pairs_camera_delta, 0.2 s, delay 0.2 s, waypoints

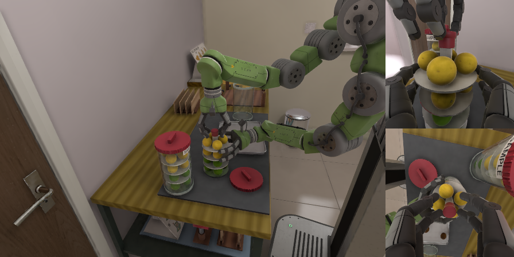R 82 14 816, 9 86 50, -99 3 12, 38, tips 18 -27 146, 18 27 146, -18 22 144, -18 -22 145. L 90 73 877, -94 25 -21, -31 -45 84, 100, tips 19 51 147, 18 -65 145, -18 -71 147, -18 71 147. Base. Camera 632, -8 -86 -50

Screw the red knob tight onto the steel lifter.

R: position x=+14 y=-3 z=+4 rotation rx=-3.8 ry=-41.6 rz=-24.0 thumb thumb_x=+0 thumb_y=+0 thumb_z=+0 index index_x=+0 index_y=+0 index_z=+0 middle middle_x=+0 middle_y=+4 middle_z=+1 ring ring_x=+0 ring_y=-5 ring_z=+2 | L: position x=+0 y=+1 z=+0 rotation rx=+0.1 ry=+0.1 rz=+0.3 grip=-15 thumb thumb_x=+0 thumb_y=-16 thumb_z=-1 index index_x=+0 index_y=+22 index_z=+3 middle middle_x=+0 middle_y=+0 middle_z=+0 ring ring_x=+0 ring_y=-1 ring_z=+0 | base forward=+0 left=+0 turn_left=-0.1
